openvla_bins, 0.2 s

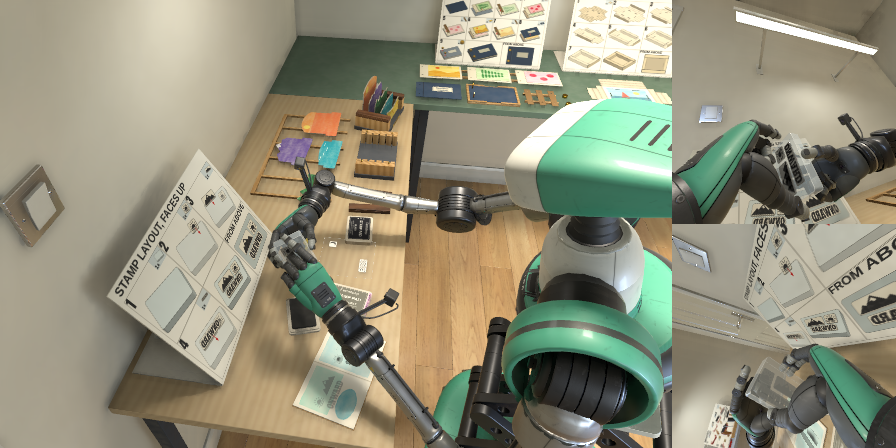R -84 59 973, 24 58 -78, -89 45 7, 56, tips 14 12 124, 24 83 125, 6 83 125, -10 43 56, -22 42 51. L -78 68 956, -50 -39 77, 40 69 61, 72, tips 15 12 123, 16 -106 123, 6 -43 74, -10 -40 66, -21 -39 60. Base. Camera 878, 0 -72 -70

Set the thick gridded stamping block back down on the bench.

128 128 128 128 128 128 109 128 128 128 128 128 128 128 128 128 128 128 128 128 128 128 127 125 131 128 128 128 189 128 128 128 128 128 128 128 128 128 128 128 128 128 128 128 128 128 128
